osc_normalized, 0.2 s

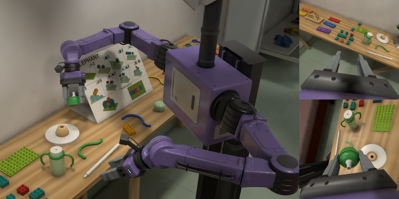R 464 -308 203, 14 52 -84, 76 -60 -24, 57. L 512 200 254, 55 -58 -60, -73 -68 0, 51. Base. Camera 873 1116 1120, -40 -75 -52, -89 45 4

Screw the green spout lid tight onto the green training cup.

[0.130, 0.180, -0.079, -0.144, -0.102, 0.468, 0.00, 0.036, -0.249, -0.152, -0.054, -0.052, 0.004, -0.17, 0.000, 0.000, 0.000]
